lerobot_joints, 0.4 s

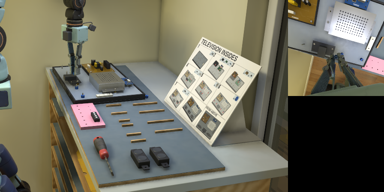R joints -31 15 -4 125 2 41 -8, 365 174 108, -1 0 -100, 55 -83 0, 13. Torso joints 398. Base. Camera 57 -1533 644, 32 88 -35, 95 -32 4
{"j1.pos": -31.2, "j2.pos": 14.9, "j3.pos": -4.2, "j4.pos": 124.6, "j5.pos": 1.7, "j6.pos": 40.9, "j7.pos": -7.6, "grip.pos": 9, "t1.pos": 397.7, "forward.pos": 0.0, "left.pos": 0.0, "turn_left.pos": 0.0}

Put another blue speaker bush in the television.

{"j1.pos": -41.4, "j2.pos": 21.2, "j3.pos": -1.9, "j4.pos": 114.6, "j5.pos": 0.9, "j6.pos": 44.3, "j7.pos": -2.5, "grip.pos": 5, "t1.pos": 397.1, "forward.pos": 0.0, "left.pos": 0.1, "turn_left.pos": 0.0}
